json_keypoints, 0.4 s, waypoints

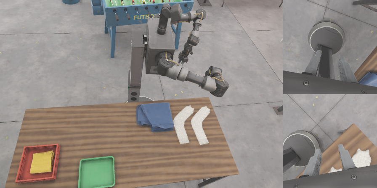R 497 -125 972, 10 22 -97, 90 -43 0, 39. L 326 140 971, -15 -12 -98, 20 -97 9, 39. Base. Camera -174 -1106 2239, 7 57 -82, 100 -2 8
{"right": {"points": [484.8, -151.2, 1088.1, 470.6, -112.3, 971.6, 523.9, -137.8, 971.6]}, "left": {"points": [343.7, 154.1, 1088.5, 331.6, 110.7, 973.4, 319.5, 168.3, 968.1]}, "base": [0.0, 0.0, 0.000]}

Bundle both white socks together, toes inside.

{"right": {"points": [483.2, -153.6, 1088.2, 469.1, -114.5, 971.8, 522.4, -140.1, 971.8]}, "left": {"points": [343.2, 152.6, 1089.4, 331.1, 109.4, 974.3, 319.1, 166.9, 969.1]}, "base": [28.0, -2.4, -0.183]}
